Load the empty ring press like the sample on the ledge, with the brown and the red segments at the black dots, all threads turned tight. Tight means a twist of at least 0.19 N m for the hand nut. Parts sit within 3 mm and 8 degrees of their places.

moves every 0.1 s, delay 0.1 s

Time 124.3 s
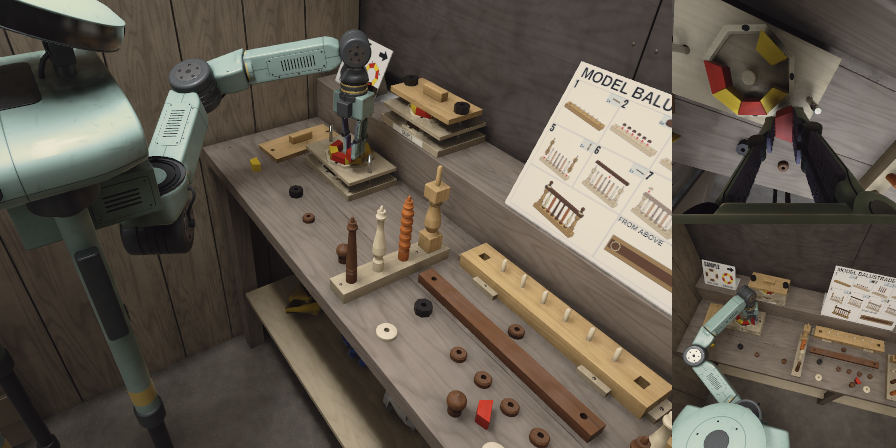C537 R511660540499600498579500439020e424616528

R515502518
R510502510
R505501504
hold
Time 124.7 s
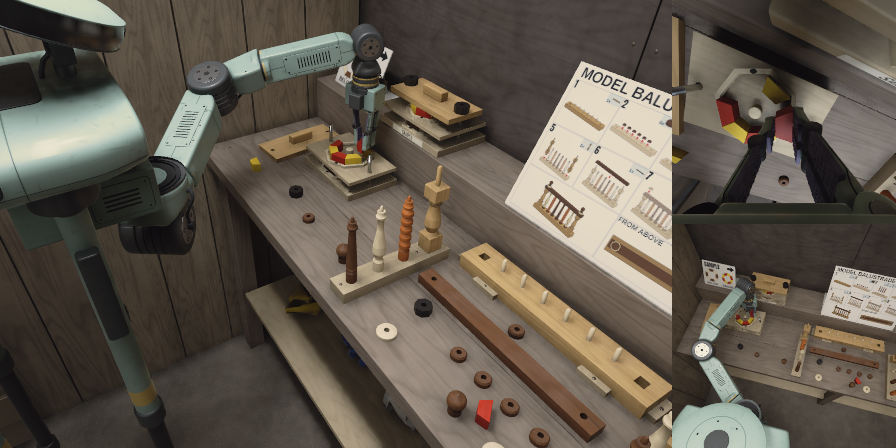C537 R517661549499600499580500440020e432617527

hold
hold
R500504500
R501508500500500499500
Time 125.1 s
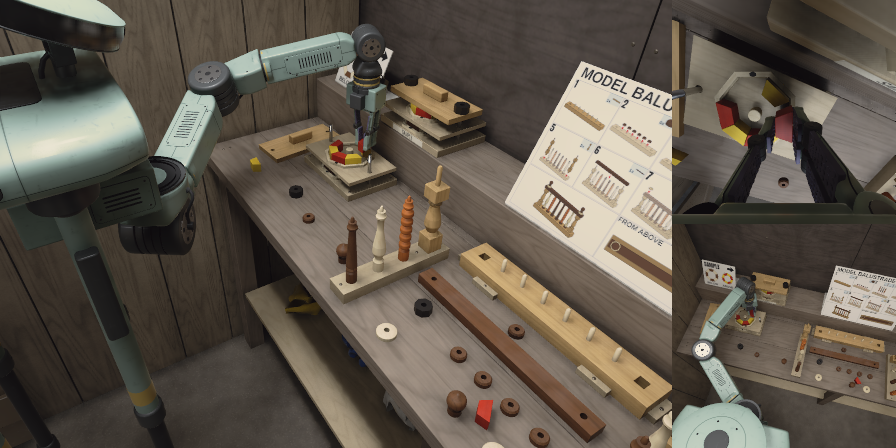C537 R518661550500600500580500439020e433617527

R501511501
R500512501
R499511500
R498510500
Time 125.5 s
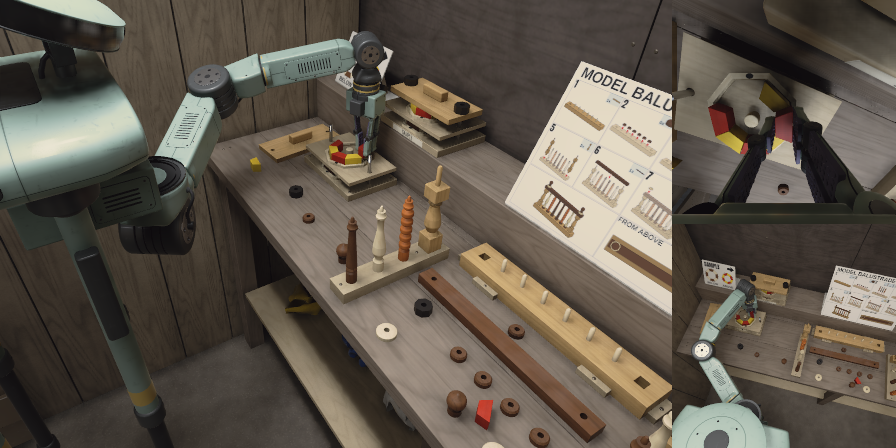C537 R518666550500600500580500440020e432619528

R499508501
R500507501
R500505500
R500504500
